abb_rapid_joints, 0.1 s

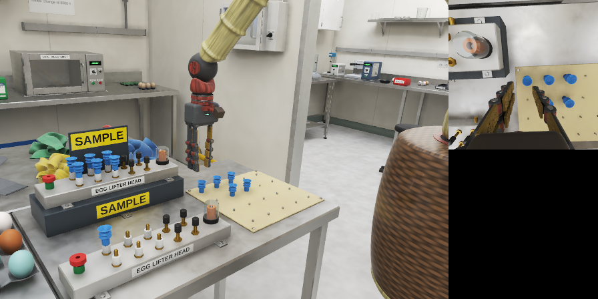R joints -21 42 30 69 1 39 17, 656 245 961, -1 0 -100, 7 -100 0, 39. Torso joints 411. Base. Camera -159 793 1319, 75 -59 -31, -60 -80 5
MoveAbsJ [-21.2,41.9,29.9,69.2,0.6,39.1,16.7], vmax, fine, tool0;
g_MoveTo 39.5;
Set_torso [410.7];
Set_base [0.0,0.0,0.0];

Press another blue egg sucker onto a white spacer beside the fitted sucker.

MoveAbsJ [-20.3,44.4,30.3,67.8,-0.1,37.5,16.3], vmax, fine, tool0;
